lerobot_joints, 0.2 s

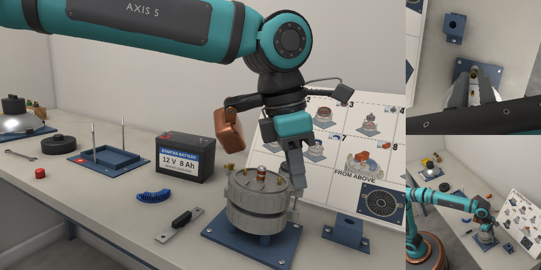R joints 36 5 92 -7 67 -162, 619 -437 131, 16 -25 -95, -79 -61 3, 16. Base. Camera 214 -583 318, 71 65 -29, 69 -72 5
{"j1.pos": 36.1, "j2.pos": 4.8, "j3.pos": 92.2, "j4.pos": -6.6, "j5.pos": 66.9, "j6.pos": -162.0, "grip.pos": 15, "forward.pos": 0.0, "left.pos": 0.0, "turn_left.pos": 0.0}

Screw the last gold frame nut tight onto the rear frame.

{"j1.pos": 37.1, "j2.pos": 7.1, "j3.pos": 88.6, "j4.pos": -3.4, "j5.pos": 74.1, "j6.pos": -165.1, "grip.pos": 15, "forward.pos": 0.0, "left.pos": 0.0, "turn_left.pos": 0.0}
